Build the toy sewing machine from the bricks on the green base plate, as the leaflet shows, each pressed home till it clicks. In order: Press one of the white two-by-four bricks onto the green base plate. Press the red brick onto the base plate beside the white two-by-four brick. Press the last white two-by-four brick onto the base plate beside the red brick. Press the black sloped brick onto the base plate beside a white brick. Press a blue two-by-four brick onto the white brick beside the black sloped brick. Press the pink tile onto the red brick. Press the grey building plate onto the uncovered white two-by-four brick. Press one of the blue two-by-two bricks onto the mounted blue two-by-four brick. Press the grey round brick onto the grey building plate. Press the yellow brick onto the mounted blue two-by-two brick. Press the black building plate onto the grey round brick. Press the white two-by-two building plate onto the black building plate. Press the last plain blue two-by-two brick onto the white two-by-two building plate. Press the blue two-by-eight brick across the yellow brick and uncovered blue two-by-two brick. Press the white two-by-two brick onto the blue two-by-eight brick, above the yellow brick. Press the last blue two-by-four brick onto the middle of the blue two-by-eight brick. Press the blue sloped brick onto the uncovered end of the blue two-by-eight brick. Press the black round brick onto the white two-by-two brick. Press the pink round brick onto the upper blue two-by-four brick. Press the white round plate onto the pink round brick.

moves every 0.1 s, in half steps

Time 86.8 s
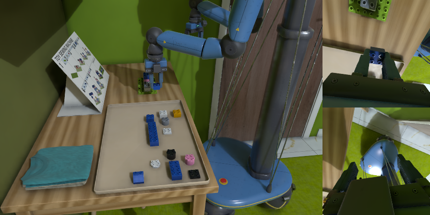C532 R544609598500600499579500562094e614573566 L490628505500600499599500515031e564573472

L474498600502504501500
L475500598
L473502597502504501500
L473502597
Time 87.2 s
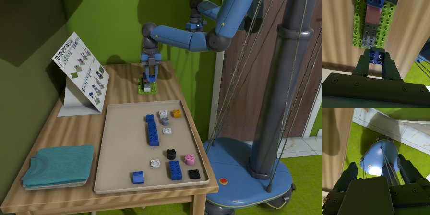C532 R544609598500600499579500562094e614573566 L484627527500600499599500512031e552569482

L473500597500504500500
L474500595
L476502590502504501500
L481504574502504501500
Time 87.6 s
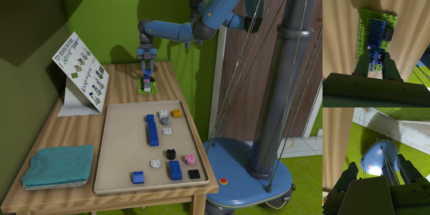C532 R544609598500600499579500562094e614573566 L478628547500600499600500509031e541561496

L486506557
L490510537502502501500
L494512519
hold
